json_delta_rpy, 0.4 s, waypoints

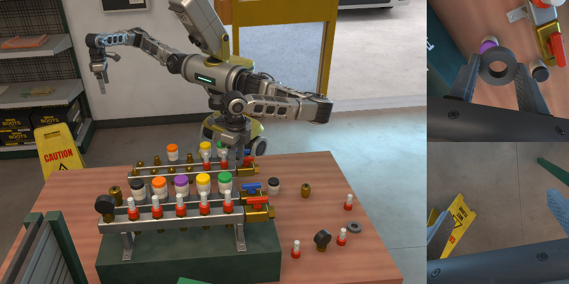R 321 -440 1099, 0 0 -100, 65 76 0, 110. L 348 358 1053, 0 0 -100, -99 -13 0, 41. Base. Camera 1109 989 1759, -61 -58 -54, -67 74 -5

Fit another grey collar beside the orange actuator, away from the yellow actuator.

{"right": {"position": {"x": -0.1, "y": 0.0, "z": -0.2}, "rotation": {"roll": 0.1, "pitch": 0.0, "yaw": 0.0}}, "left": {"position": {"x": 32.8, "y": -147.9, "z": 13.7}, "rotation": {"roll": -0.1, "pitch": -0.3, "yaw": 3.1}, "grip": 0.28}}
